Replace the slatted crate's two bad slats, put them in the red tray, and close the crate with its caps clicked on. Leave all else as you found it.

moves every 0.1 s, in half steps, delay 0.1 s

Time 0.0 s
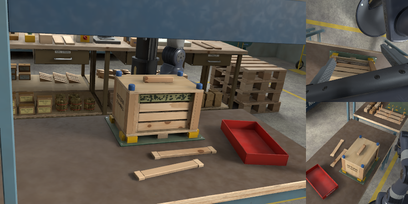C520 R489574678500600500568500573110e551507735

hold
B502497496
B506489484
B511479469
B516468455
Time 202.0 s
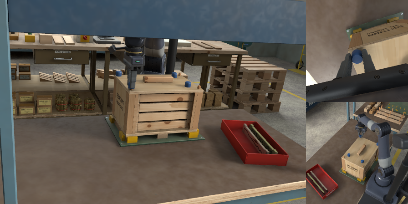C520 R491602563500600500465500594026e507515642

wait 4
R501508504
R501516504
R498520502
R498520502
R498522502
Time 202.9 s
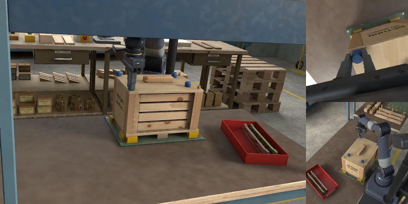C520 R491603563500600499465501594026e507515641

R499522504
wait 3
R499516504
R499510504
R499502504
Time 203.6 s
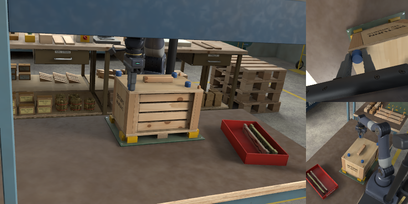C520 R491603563500600499465501594026e507515641

R499498504
R499496504
hold
hold
R500498502500500500500
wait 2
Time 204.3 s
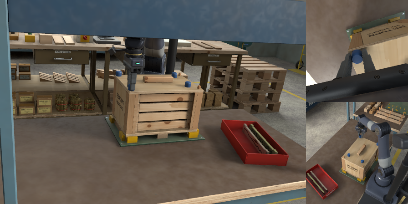C520 R491603563500600500465501594026e507515641

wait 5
R500498502500500500511
hold
hold
hold
R500496502500500500509
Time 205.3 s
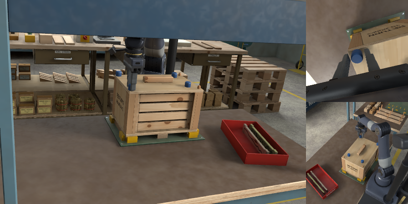C520 R492603563500600500465501594037e507515641

R500484502
R505468507
R524456517
R550454526
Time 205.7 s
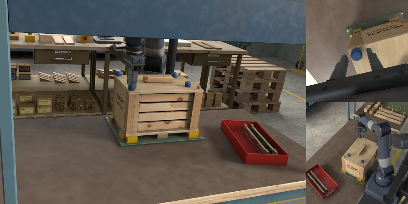C520 R493599564500600500465501594046e508513645

R574470537
R591488544
R595494548502500500500
R597494549
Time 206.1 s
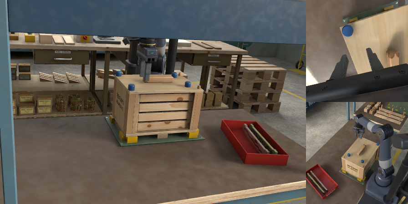C520 R509593572500600500465500594046e514510655

R595494548
R597496547
R597496547
R597494545
